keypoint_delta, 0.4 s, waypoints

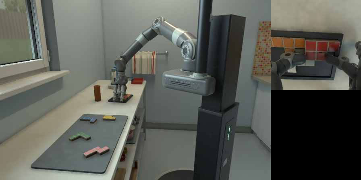R -112 446 1468, 0 100 -1, -28 -1 -96, 40, tips 0 -33 159, 30 98 175, 0 31 161, -30 98 176. Camera 479, 0 26 97, 100 1 0

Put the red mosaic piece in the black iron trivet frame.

R500508502497500485505500514t500510496i500500500m500483493r500500500
